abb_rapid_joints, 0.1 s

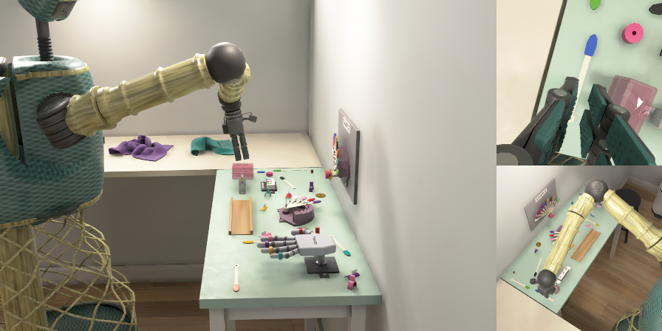R joints 114 29 61 111 -86 -69 99, 701 -42 75, 16 -6 -98, -36 -93 0, 15. Torso joints 555. Camera -7 -1924 677, 35 89 -31, 93 -37 -2
MoveAbsJ [113.9,29.2,61.0,111.5,-86.4,-68.9,99.0], vmax, fine, tool0;
g_MoveTo 14.8;
Set_torso [555.3];

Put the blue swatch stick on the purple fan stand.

MoveAbsJ [112.0,28.7,59.8,111.3,-88.8,-67.3,100.1], vmax, fine, tool0;
Set_torso [554.1];
